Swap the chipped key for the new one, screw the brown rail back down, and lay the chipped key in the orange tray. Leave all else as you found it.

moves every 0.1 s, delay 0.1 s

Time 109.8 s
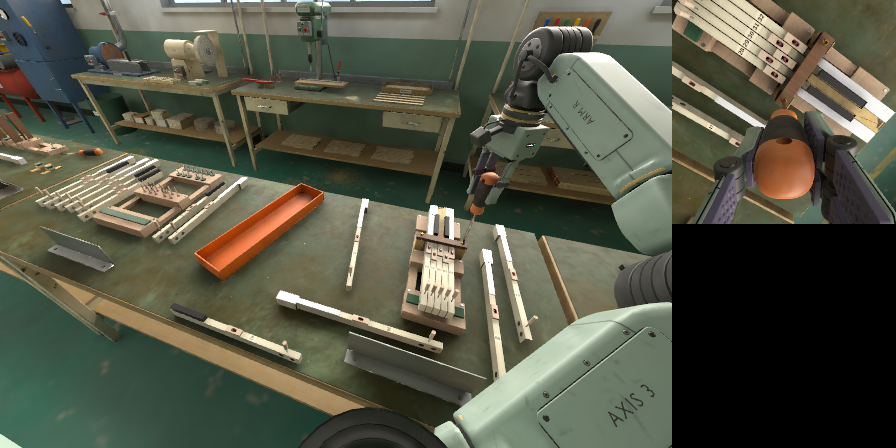C541 R581573363500600500464500593031e583547280

R502502499500437500500
R502501499500442500500
R501498500500463500500
R500496501500490500500
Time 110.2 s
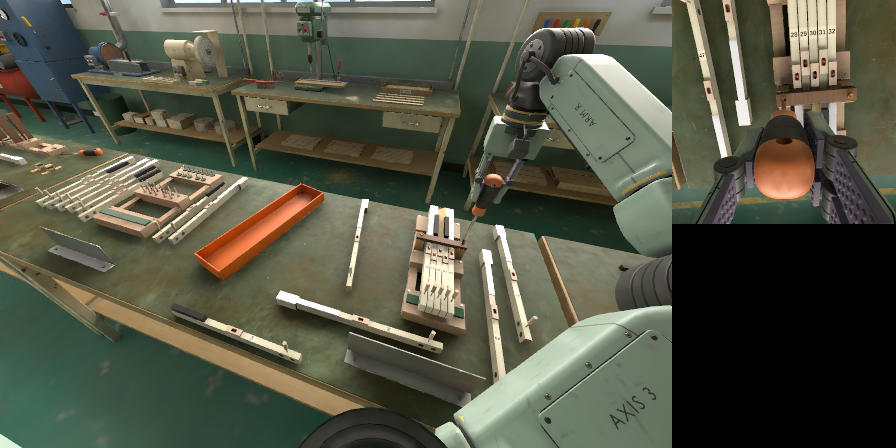C541 R582574362500600500406500533031e583548279

R501495501500520501500
R499497501500543500500
R498499501500555500500
R498500501500556500500
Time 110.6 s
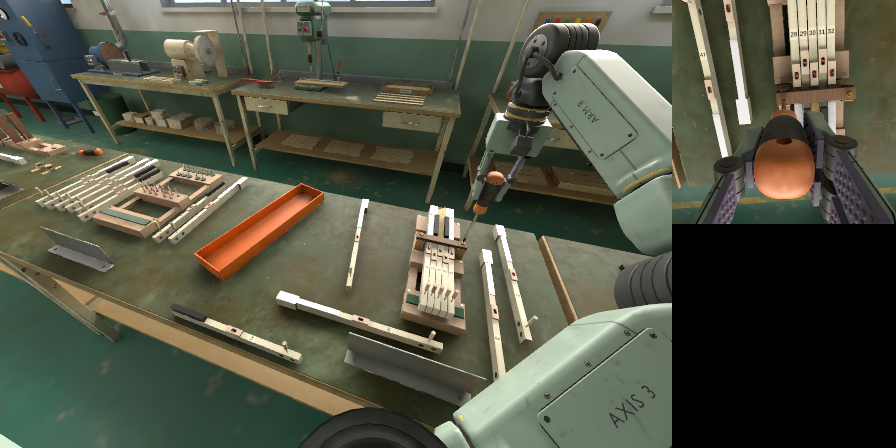C541 R582572363500600500414500550031e582546280

R499499502500557500500e496489496
R499499502500556500500
R499499502500556500500
R500500503500557500500
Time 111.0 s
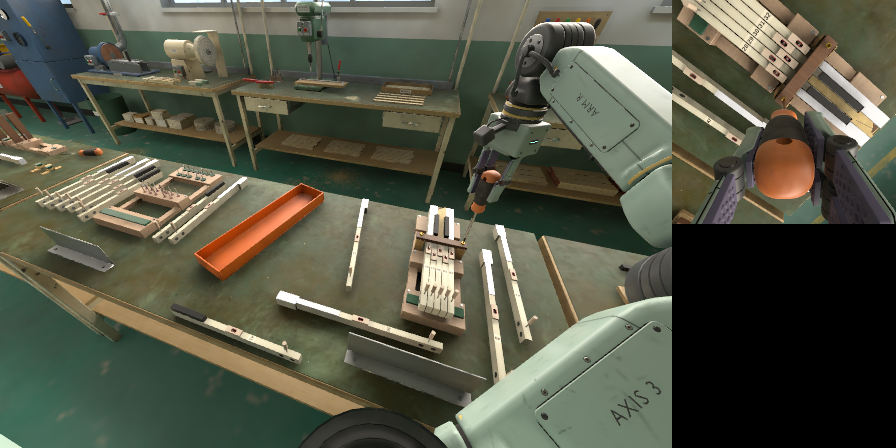C541 R581572363500600500477500597031e581542279

R501500503500557500500e497496500
R501500502500557500500
R502500502500557500500
R502499501500556500500
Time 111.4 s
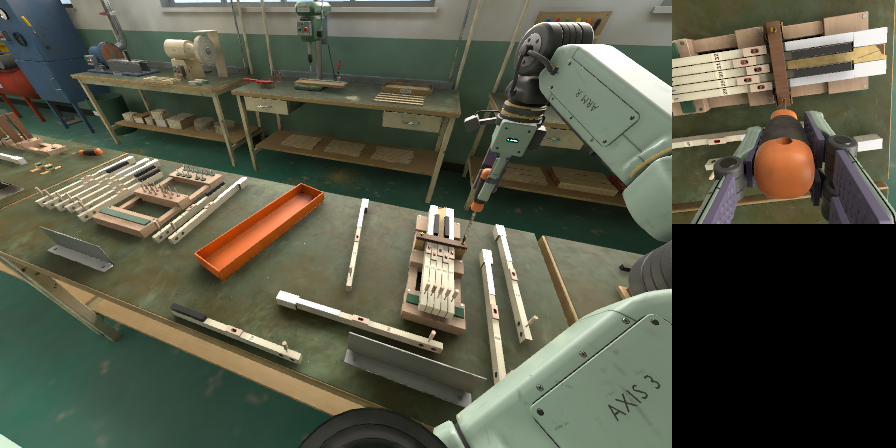C541 R582572364500600500555500583031e579540279

R502499501500557500500
R502499501500557500500
R503500500500556500500
R502500499500553500500e501501499
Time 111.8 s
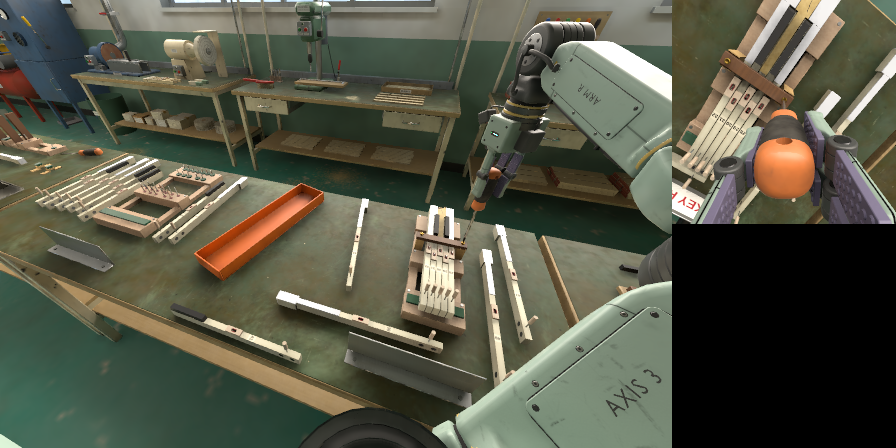C541 R583572365500600500599500517031e578536278

R502503499500534500500
R501506500
R500505500
hold
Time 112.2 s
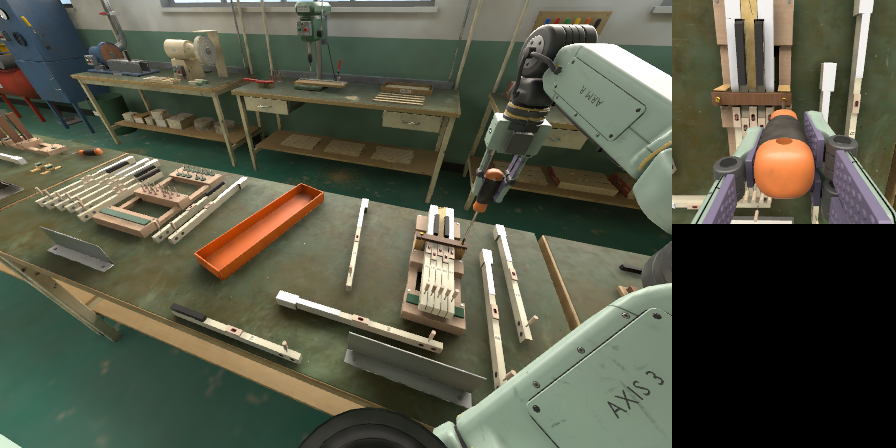C541 R583573365500600500594500467031e578536278

R499502500500500500500
hold
hold
R498502501500477500500
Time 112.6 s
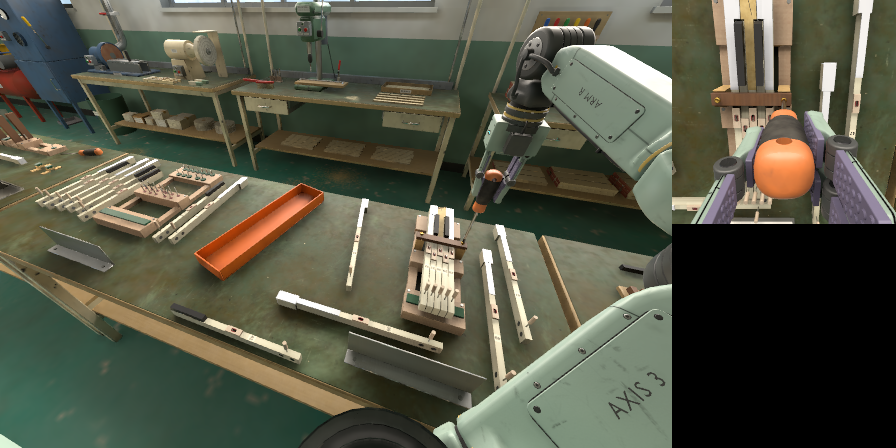C541 R583573365500600500594500467031e578536278

R498502501500453500500
R497502500500443500500
R498502500500441501500
R498502499500441501500
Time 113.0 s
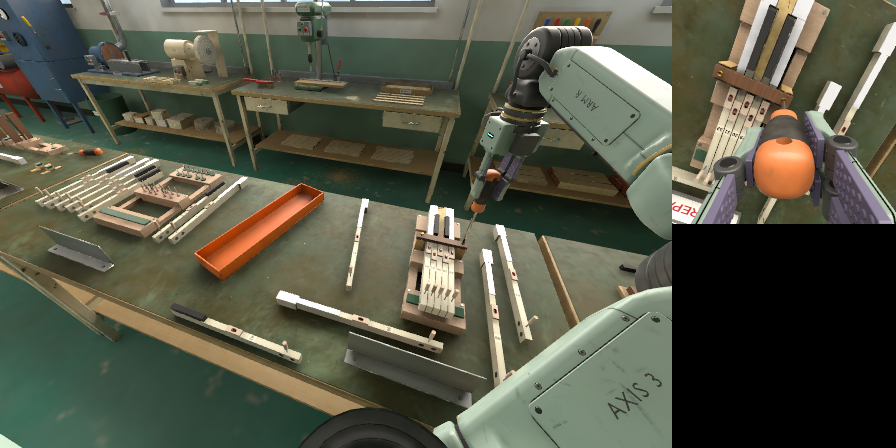C541 R582573365501600500599499517031e579539278

R499502499500442501500
R498502498500441500500
R498502498500442500500
R499502498500441500500
